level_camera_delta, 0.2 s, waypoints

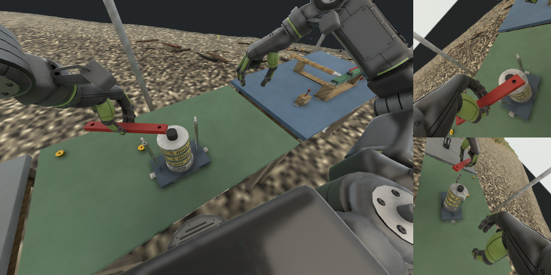R 150 237 411, 0 100 0, -99 0 17, 47, tips 15 16 124, 24 78 125, 7 77 126, -10 40 66, -22 39 60. L -209 257 241, -1 100 -4, -6 -4 -100, 21, tips 15 -28 124, 24 -64 125, 7 -64 125, -10 -42 56, -22 -41 51. Base. Head -22 52. Camera 1291, 0 79 61, 100 0 0

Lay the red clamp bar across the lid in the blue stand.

R500500499500500500499t500501500i500499500m500499500r500500499l501500499 L542482521499482499486t502483495i499508498m499508497r501501500l501501501 B500500499 E501500
